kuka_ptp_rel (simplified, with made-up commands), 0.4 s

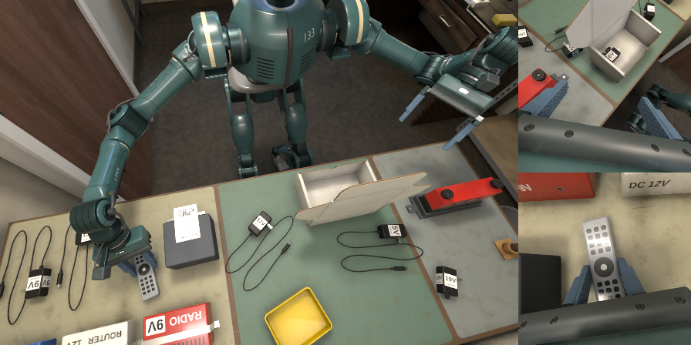R joints 59 58 -37 66 -110 81 -13, 586 -500 17, 43 9 -90, 19 -98 -1, 41. L joints 62 54 -19 105 -84 103 -17, 460 262 197, 32 -53 -79, -87 -49 -3, 110. Torso joints 253. Base. Camera 706 -229 679, -43 11 -90, 24 97 1

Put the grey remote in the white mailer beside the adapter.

R: PTP_REL {A1 7.91, A2 -0.09, A3 0.08, A4 0.43, A5 0.38, A6 8.43, A7 -2.21}
R: GRIP(31.5)
L: PTP_REL {A1 12.73, A2 -6.17, A3 -15.43, A4 -17.52, A5 2.38, A6 -0.60, A7 -15.58}
L: GRIP(70.0)
SET_torso({t1 1.1})
